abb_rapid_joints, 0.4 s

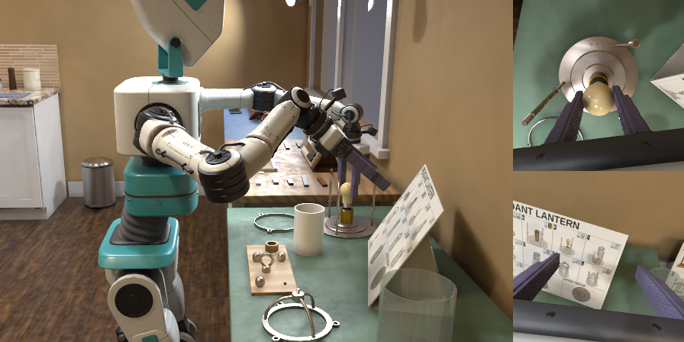R joints 75 63 -58 123 -128 83 58, 562 -292 325, 76 -5 -64, -7 -100 0, 128. L joints 90 19 -100 48 -83 83 58, 622 196 129, 0 0 -100, 50 -87 0, 48. Torso joints 397. Base. Camera 182 -1510 682, 8 96 -27, 100 -8 1
T_ROB_R: MoveAbsJ [75.3,63.4,-58.1,123.3,-128.5,83.0,57.9], vmax, fine, tool0;
T_ROB_R: g_MoveTo 128.0;
T_ROB_L: MoveAbsJ [90.5,18.6,-99.7,47.5,-83.2,83.2,58.3], vmax, fine, tool0;
T_ROB_L: g_MoveTo 48.1;
Set_torso [396.7];
Set_base [0.0,0.0,0.0];

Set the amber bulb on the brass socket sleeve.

T_ROB_L: MoveAbsJ [89.6,18.5,-99.9,47.6,-83.5,82.2,58.5], vmax, fine, tool0;
T_ROB_L: g_MoveTo 42.1;
Set_base [-0.1,0.0,0.0];
